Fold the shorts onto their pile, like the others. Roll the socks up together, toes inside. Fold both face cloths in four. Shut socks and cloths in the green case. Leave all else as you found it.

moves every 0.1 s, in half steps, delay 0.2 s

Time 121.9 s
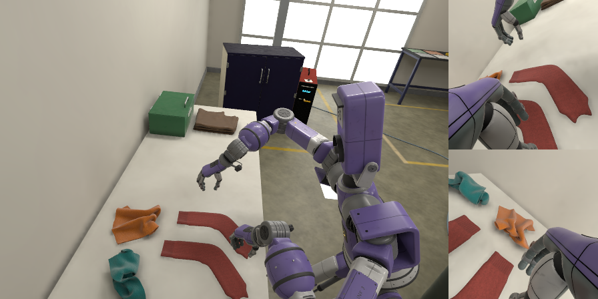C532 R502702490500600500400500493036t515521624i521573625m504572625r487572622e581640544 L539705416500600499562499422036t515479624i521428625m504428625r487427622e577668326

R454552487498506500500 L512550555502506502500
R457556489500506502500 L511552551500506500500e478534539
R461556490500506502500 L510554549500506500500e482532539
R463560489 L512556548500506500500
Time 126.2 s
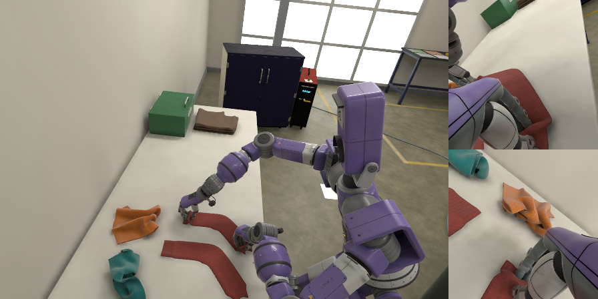C532 R482741483499600500400499501008t515532624i521555626m504557625r487557622e562662523 L544741449499600500554501416010t515467624i521443625m504442625r487446622e568695353

R508510500t500505500m500495500r500494500 Lt500494500i500505500m500504500
Rt500505500m500495500r500495500 Lt500494500i500505499m500505500
Rt500502499i500498499m500499499 L500508500t500497499i500505499m500505500
R502512502t502516494i499490496m500495497 Lt500494498i500503499m500501499
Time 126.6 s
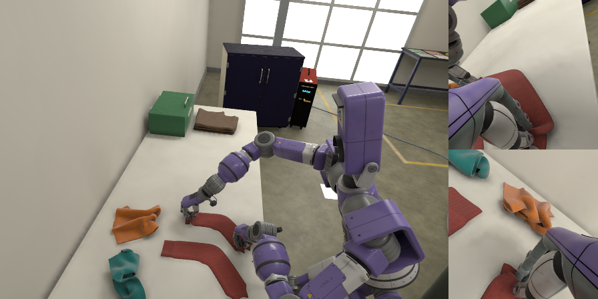C532 R483741483500600500400500501001t515536625i521551626m504551626r487550622e563661524 L544741450499600500554500416000t515464625i521449626m504448625r487453621e568695354

Rt503529487i498482492m501491495 L500508498t502480493i499510496m500503497
R502510502t505538481i497477489m501488494 Lt504467486i498517493m501507496
L500506498t505458479i497522489m501510495
hold
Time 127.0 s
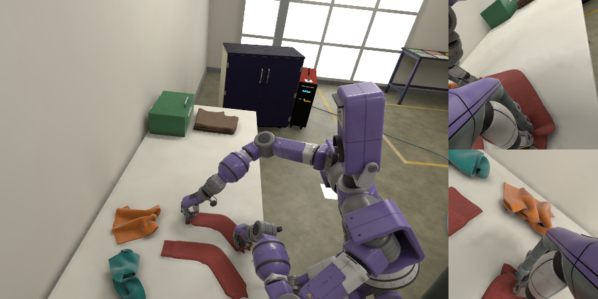C532 R483741483500600500400500501000t515536624i521551626m504550625r487547622e563662524 L544741450500600500554500416000t515464625i521450625m504450625r487453621e568695355

hold
hold
Lm501510495
hold
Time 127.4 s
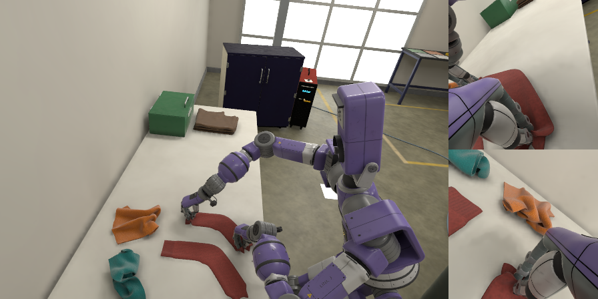C532 R483741483500600500400500501000t515537625i522550626m504550625r487547622e563662524 L544741450500600500554500416000t514461625i522450625m504451625r487453621e568695355

hold
hold
hold
R502500500 L499496496
R501488496 L499484494
